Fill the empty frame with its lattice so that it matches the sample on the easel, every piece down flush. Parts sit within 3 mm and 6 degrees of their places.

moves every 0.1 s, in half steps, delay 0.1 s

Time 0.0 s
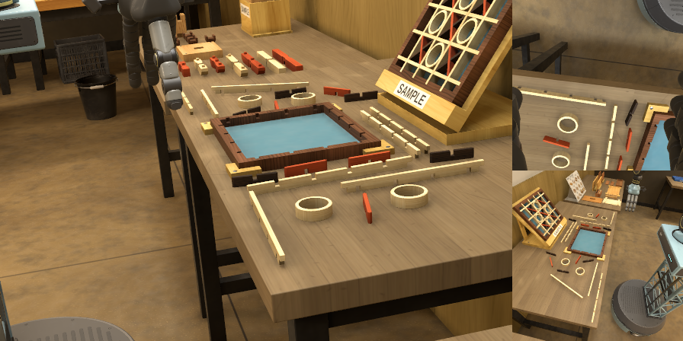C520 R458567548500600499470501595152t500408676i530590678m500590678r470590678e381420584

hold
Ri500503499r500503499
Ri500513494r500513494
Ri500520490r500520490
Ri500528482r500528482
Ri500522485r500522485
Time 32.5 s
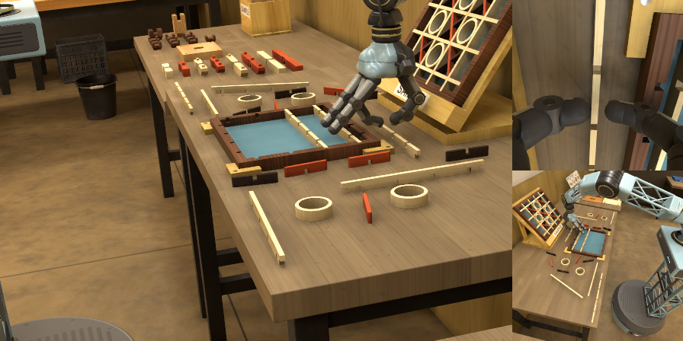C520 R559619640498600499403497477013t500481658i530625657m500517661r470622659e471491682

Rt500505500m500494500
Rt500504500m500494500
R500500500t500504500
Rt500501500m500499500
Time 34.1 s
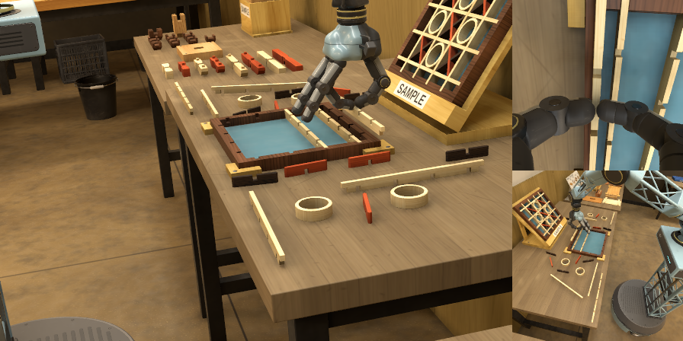C520 R540609642499600499403498477000t500485658i530610669m500509661r470614666e461470689

R377502513i500499500r500500499
R379504514
R388510513r500496502
R402516512r500494504
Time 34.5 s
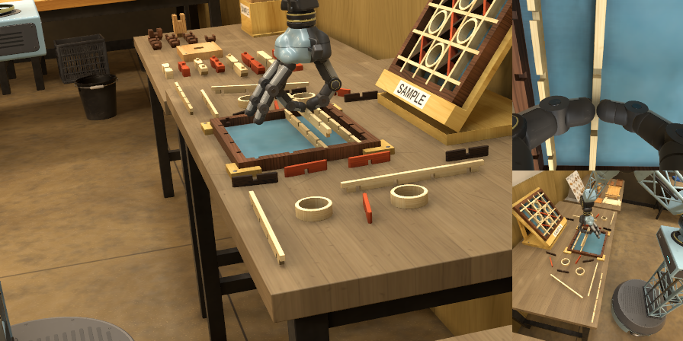C520 R514609645499600499403498477000t500485658i530608669m500509661r470614666e452456694

R433524508
R464526505
R486520501
hold
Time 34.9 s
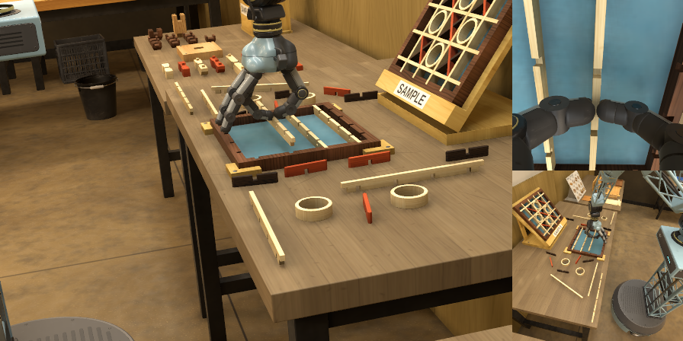C520 R500613647498600499403498478000t500485658i530608669m500509661r470608669e449452693

hold
hold
hold
R500500498
R498502498
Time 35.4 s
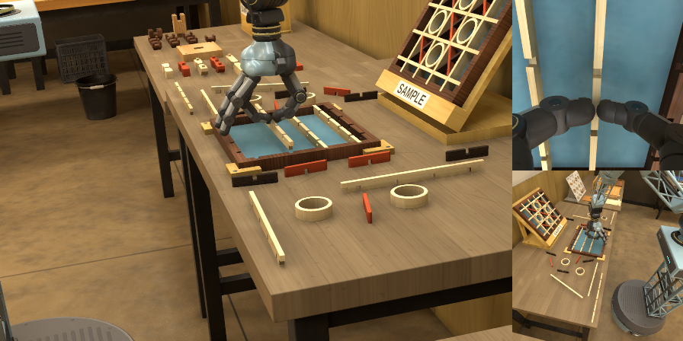C520 R499614647497600499403497478000t500485658i530608669m500509661r470608669e450452693

R498506500
R500508500
R500510500
R500512500
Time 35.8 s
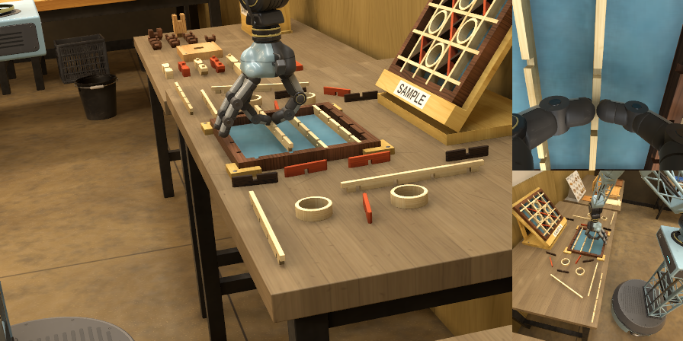C520 R499615647497600499403497478000t500485658i530608669m500509661r470608669e450453693

R500512500
R500512500
R500512500
R500512500
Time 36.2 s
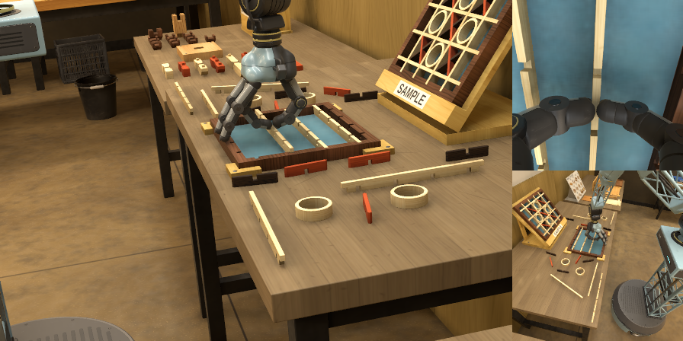C520 R499618647497600499403497478000t500485658i530608669m500509661r470608669e452455692

R500510500
R500498500
hold
hold
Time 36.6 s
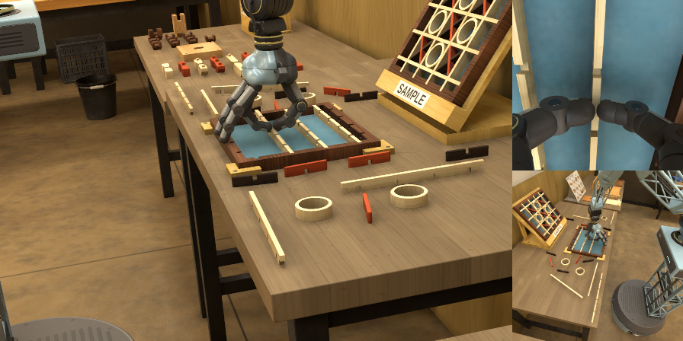C520 R499619647496600499403496478000t500485658i530609668m500509661r470609669e452456693

hold
hold
hold
hold
R500500498
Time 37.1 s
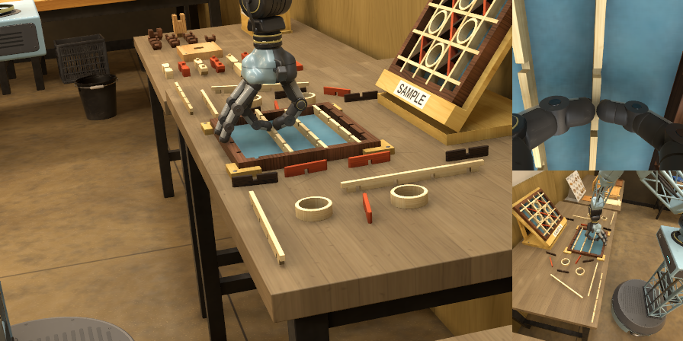C520 R499618647497600499403497478000t500485658i530609669m500509661r470609669e452455693

hold
R500502498498500500500
R500506500
R500508500
R500508500498500498500
R500508500
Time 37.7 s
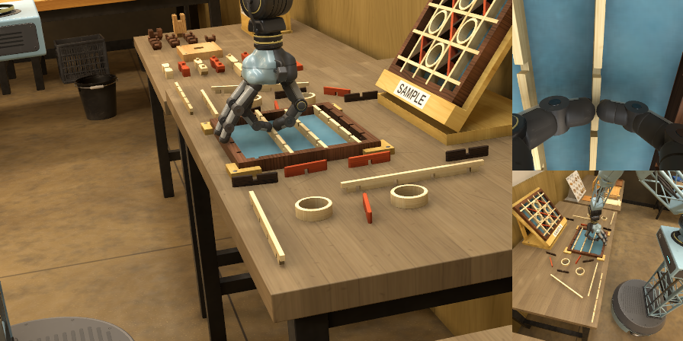C520 R499619647496600498403496478000t500485658i530609668m500509661r470609668e452456694

R500500500500500500500
R500498500502500498500
hold
hold
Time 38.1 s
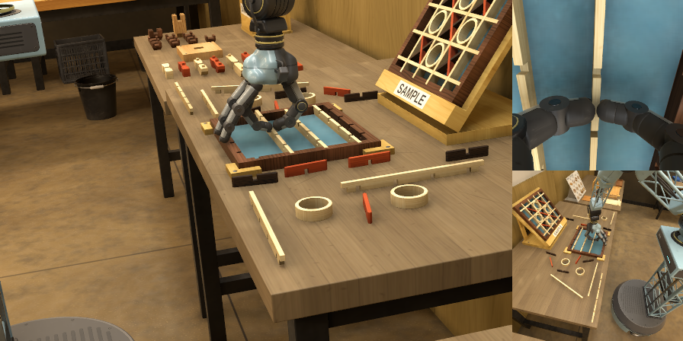C520 R499619647496600498403495478000t500485658i530609668m500509661r470609668e452457694

hold
hold
hold
R500498500
R500500498
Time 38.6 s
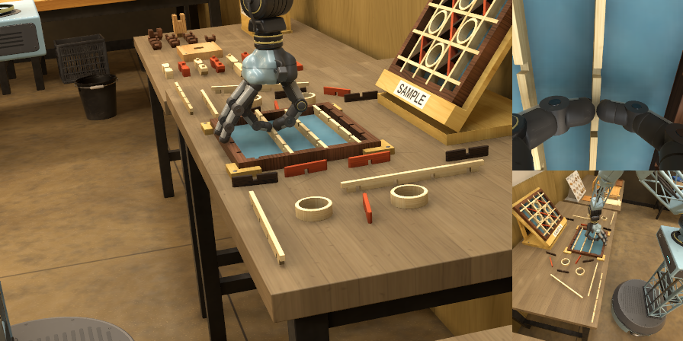C520 R499619647496600498403496478000t500485658i530609668m500509661r470609669e452456694

R500502498498500500500
R500506500496500499500
R500508500
R500508500496500497500
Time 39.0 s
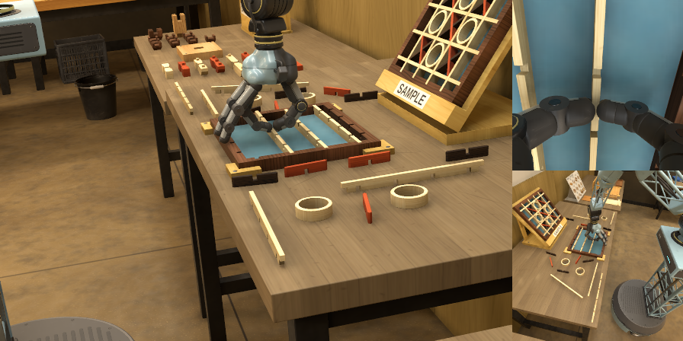C520 R499619647496600496403495478000t500485658i530609668m500509661r470610668e452457695

hold
hold
hold
Rt500502499i500499501m500497498r500498501
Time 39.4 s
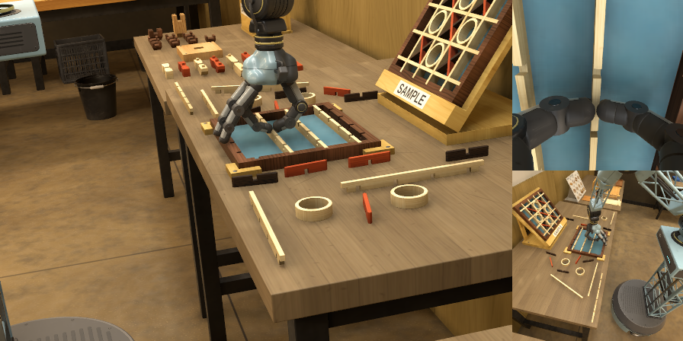C520 R499620647496600495403495478000t500485658i530609668m500509661r470611667e452458697

R500502500t500501500i500500501m500499500r500499500
R500500500t500499500i500499500m500501500r500499500
Ri500499500r500500501
R500498500t500498500i500501499m500502500r500499501
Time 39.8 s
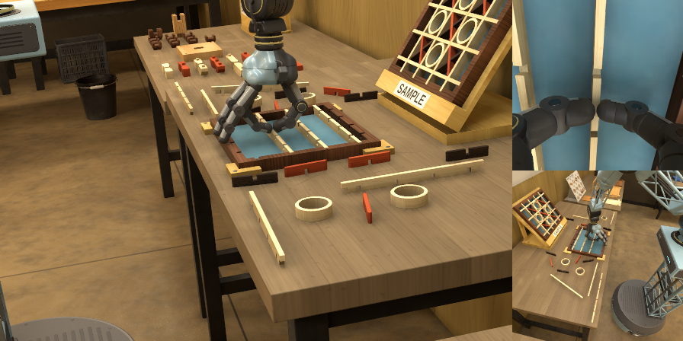C520 R499620647496600495403495478001t500485658i530610668m500509661r470611666e452458697

R500496500t500498500i500499500m500502500r500499501
R497480504500490500500t500495500i500499501m500505500
R494464511500478502500t500495500i500506496m500507500r500505496
R482450533500458502500t500497499i500509494m500506499r500509493
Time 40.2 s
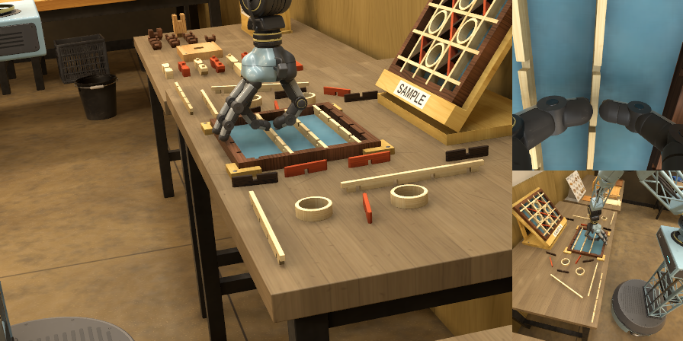C520 R499617647497600495404495473007t500482658i530609668m500513661r470611667e451456696

R469450557500442502500i500510493r500511492
R457460577500432500500t500501500i500509494r500508494
R453476587500430500500i500507495r500505496
R450488590500430502500
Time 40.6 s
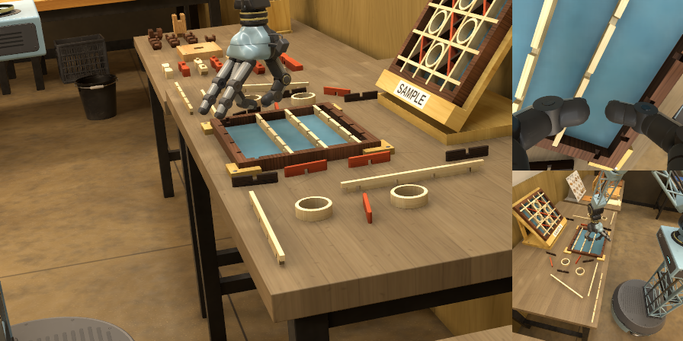C520 R492608660499600493423495436014t500480658i530622660m500517660r470623659e441444699

R450494592500430502500i500502498
R450498592500430502500r500501499
R450500590502430502500
R450500590502430502500i500503497
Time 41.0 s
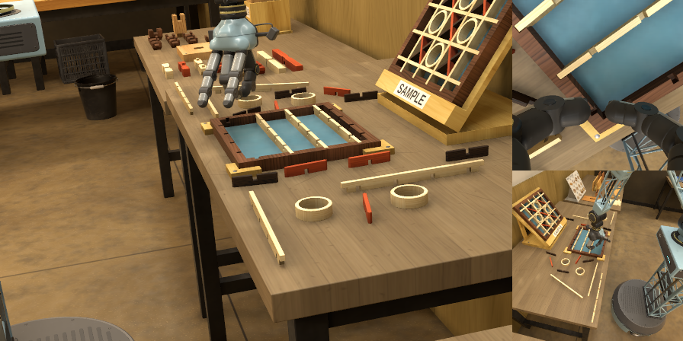C520 R482607679501600492465493407013t500481658i530622659m500517660r470624657e432437703

R450500590500430502500
R448500590500430502500
R450500590500430502500
R450500590500430502500
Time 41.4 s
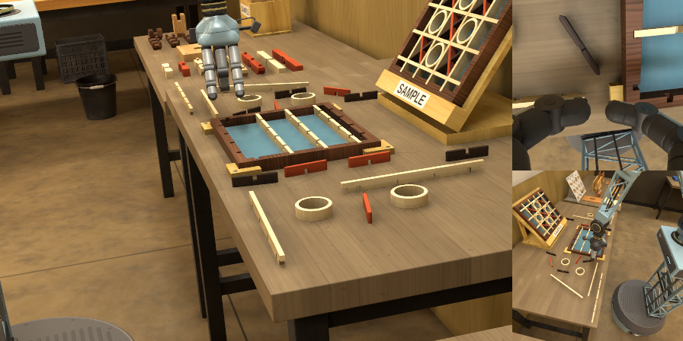C520 R471607698504600493515492401013t500481658i530622660m500517660r470624657e424433707

R450500592500430500500
R448500592500430500500
R451500588500430502500
R451500588500430502500
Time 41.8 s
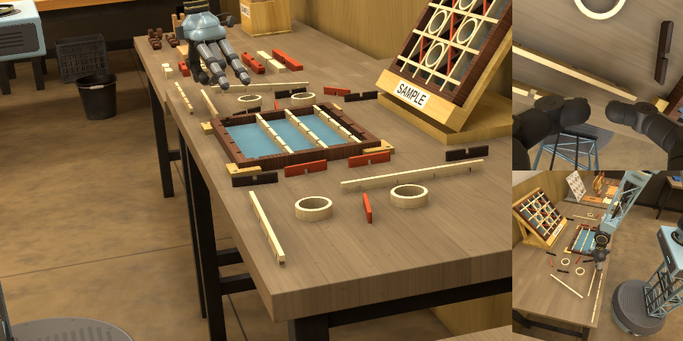C520 R461607717507600495562492422013t500481658i530622659m500517660r470624657e416431714

R450500592500430500500
R450502592500430500500
R450506590500432500500
R451514588500432500500
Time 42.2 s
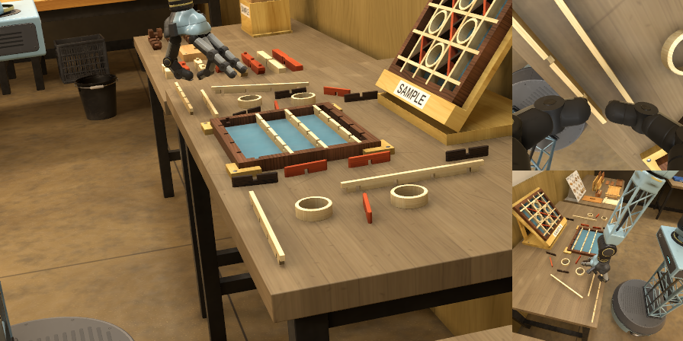C520 R451607737509600497592491463013t500481658i530622659m500518660r470624657e409431720

R451522584500432500500
R460534572500436500500
R472544554500446500500
R484544530502464500500
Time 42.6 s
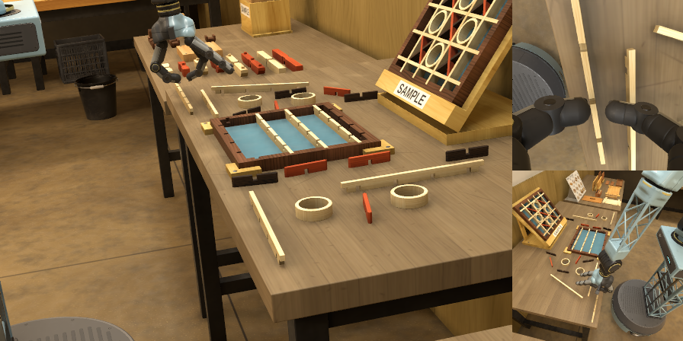C520 R442613753510600501599490510013t500481658i530622659m500517660r470624657e406434728

R494536511502480500500
R498520500
R500508498
hold
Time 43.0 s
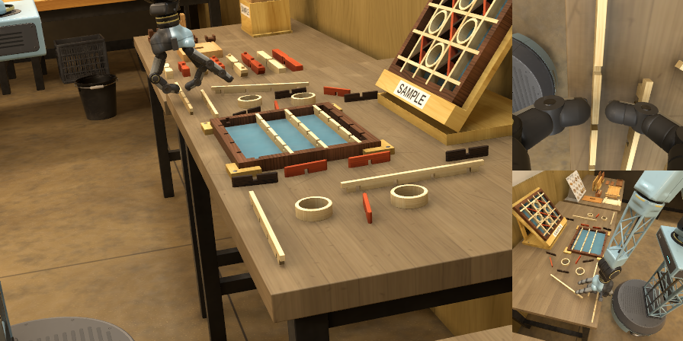C520 R441619756509600502597490523013t500481658i530622659m500518660r470624657e409440733

hold
hold
hold
R500510498t500504500i500503497m500497500
R502518498t500505500m500495500
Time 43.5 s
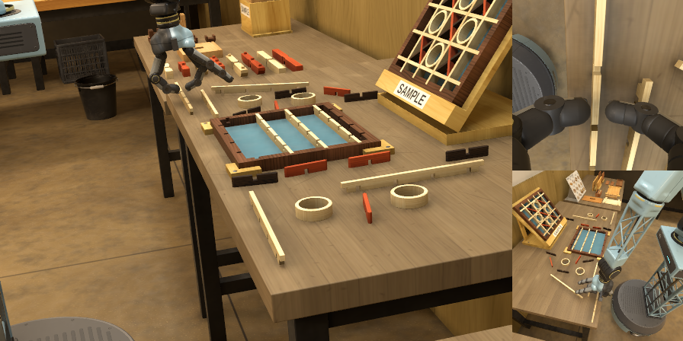C520 R441619756509600502597490522013t500481658i530622659m500517660r470624657e409440732

R502516498
Rt500504500i500503497m500495500
R498500500t500504500m500495500
Rt500504500m500495500
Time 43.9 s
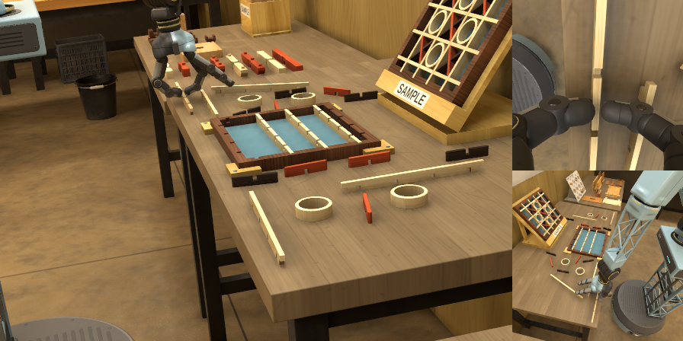C520 R441622756509600502597491522004t500486658i530621660m500513660r470624657e411442734

Rt500504500m500495500
Rt500501498i500503497m500497498r500499501
Ri500499500m500496497r500493506
Ri500498502
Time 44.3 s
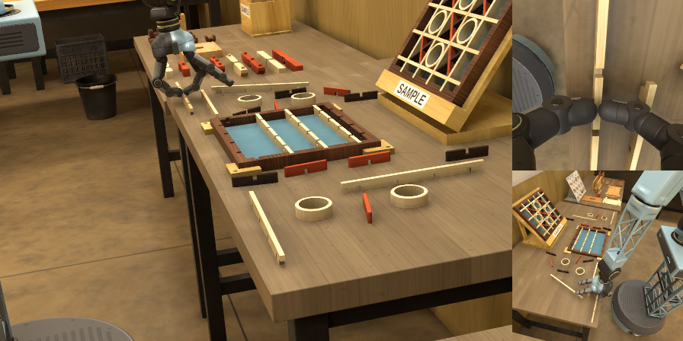C520 R441622756509600502597490522000t500487659i530621661m500511661r470624657e410442734

R500496500i500498502r500492506
R500472500i500499500m500497498r500492506
R503448494i500499500r500492505
R513436466i500499501r500493505
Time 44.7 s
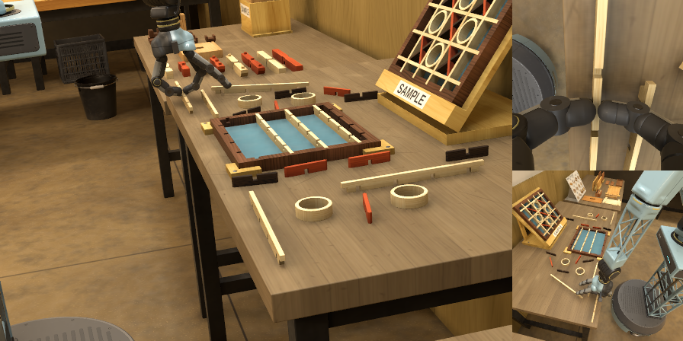C520 R441620756509600502597490522001t500486658i530616664m500510660r470616664e410441733

R525440431i500494504
R536458405
R540476394i500498502r500498501
R542490388i500497501
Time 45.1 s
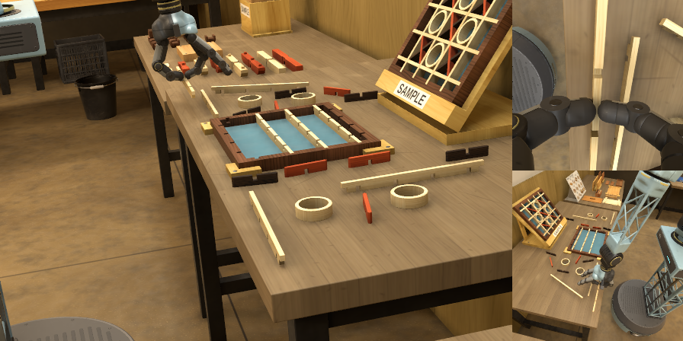C520 R445608744510599503597490522001t500486658i530611668m500510660r470609669e410430719

R544496388
R542500388i500499501
R544500388i500499501
R541500390
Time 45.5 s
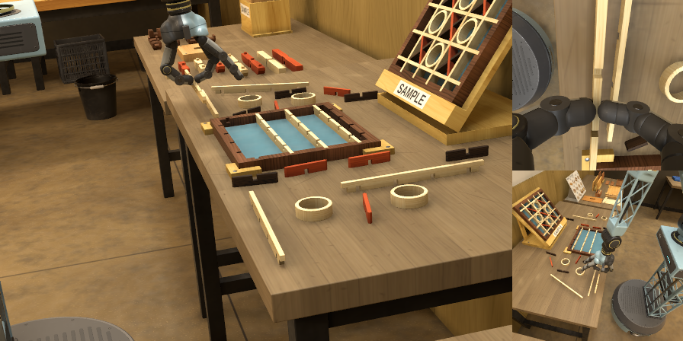C520 R454607720509600503597490522001t500486658i530609669m500510660r470608669e420428703

R542498388i500499500
R543498390i500499500
R543500392
R540500394
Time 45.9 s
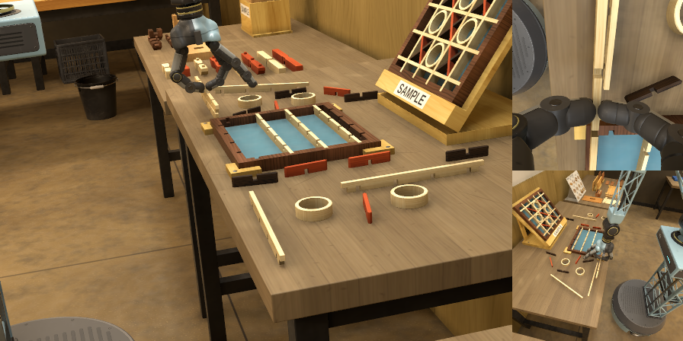C520 R462607697509600502597490523001t500486658i530608669m500510660r470608669e429427685

R541500392e525502413
R541500390e521504412
R541500392e517506412
R541504392e515510409
